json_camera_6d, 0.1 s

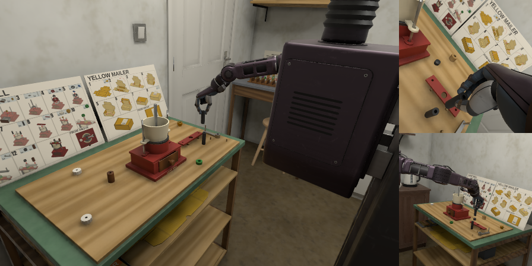R 15 -92 1020, -5 90 44, -94 -19 29, 9, tips 12 27 104, 20 48 106, 5 49 105, -8 34 49, -18 34 44. Base. Camera 523, 5 -90 -43
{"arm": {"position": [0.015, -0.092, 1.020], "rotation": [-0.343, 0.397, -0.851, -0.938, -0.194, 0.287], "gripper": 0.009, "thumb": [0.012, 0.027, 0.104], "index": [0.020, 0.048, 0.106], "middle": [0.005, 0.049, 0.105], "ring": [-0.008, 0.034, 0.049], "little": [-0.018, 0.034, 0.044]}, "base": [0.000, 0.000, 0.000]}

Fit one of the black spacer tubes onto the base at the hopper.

{"arm": {"position": [-0.018, -0.113, 0.976], "rotation": [-0.408, 0.374, -0.833, -0.912, -0.216, 0.350], "gripper": 0.000, "thumb": [0.014, 0.039, 0.101], "index": [0.019, 0.042, 0.103], "middle": [0.005, 0.043, 0.102], "ring": [-0.009, 0.035, 0.048], "little": [-0.018, 0.034, 0.044]}, "base": [0.000, 0.000, 0.000]}
